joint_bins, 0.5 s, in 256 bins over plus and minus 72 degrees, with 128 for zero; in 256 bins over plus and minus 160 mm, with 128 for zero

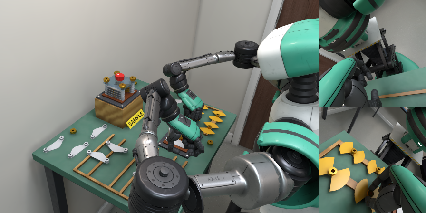R joints 100 41 -92 98 118 -105 -120, 413 -145 18, 0 1 -100, -100 0 0, 5, tips 15 31 125, 16 59 126, 6 44 75, -10 40 66, -21 39 60. L joints 116 55 -97 120 135 -94 -96, 326 141 102, 0 0 -100, 95 32 0, 13, tips 18 -27 106, 18 -66 108, 6 -44 74, -10 -40 66, -21 -39 59. Torso joints 166. Base. Camera 127 748 709, 36 -74 -57, -87 -48 8

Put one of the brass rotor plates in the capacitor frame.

130 128 129 129 130 127 129 0 128 133 126 129 122 126 128 128 125 128 128 125 129 128 124 128 128 128 128 128 128 128 35 128 128 128 128 128 128 128 128 128 128 128 128 128 128 128 128 128 128 128
